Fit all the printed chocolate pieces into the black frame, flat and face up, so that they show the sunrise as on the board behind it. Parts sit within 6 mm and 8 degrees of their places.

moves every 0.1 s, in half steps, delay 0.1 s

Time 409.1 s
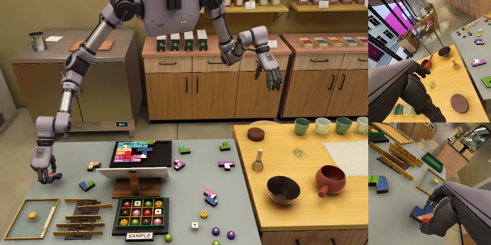C535 R357725477500600500503500400045t515516624i523576625m505577625r488542556l472539551e375639570 L595660562500600500460500592096t515512623i526395624m505394625r484394622l460398603e567660646

R519492505500446500500
R539490518499452498500
R564494534502456499500
R584498544502458499500
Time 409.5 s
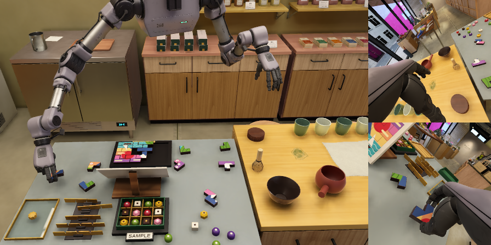C535 R364724480499600500538500407045t515516624i523576625m505577625r488542556l472539551e371634570 L595660562500600500460500592096t515512623i526395624m505394625r484394622l460398603e567660646

R594500547502458499500
R596500550502460499500
R593500550502460499500
R597502552502458499500
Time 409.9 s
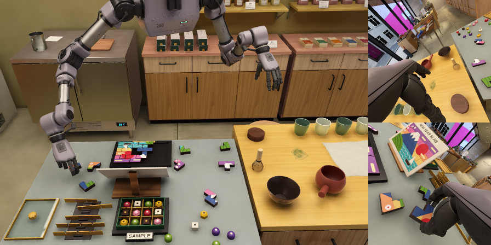C535 R383723490499600500563500422045t515516624i523576625m505577625r488542556l472539551e368634577 L595660562500600500460500592096t515512623i526395624m505394625r484394622l460398603e567660646

R595502548500460497500
R598500549500460497500
R596500550502458499500
R592500548500458500500
